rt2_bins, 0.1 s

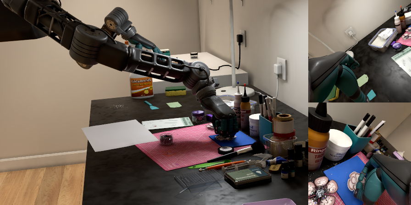R 644 -507 8, 1 -3 -100, 50 -87 3, 0, tips 18 35 106, 19 53 108, 7 44 69, -10 41 62. L 457 -48 184, 0 0 -100, -100 0 0, 96, tips 15 12 123, 21 -106 124, 4 -106 125, -13 -107 122. Camera 303 -1830 462, 9 97 -23, 99 -11 -8

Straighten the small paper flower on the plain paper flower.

0 129 127 128 128 128 128 241 128 126 128 128 132 128 128 128 128 128 128 128 128 128 128 128 128 128 0 128 128 128 128 128 128 128 128 128 128 128 128
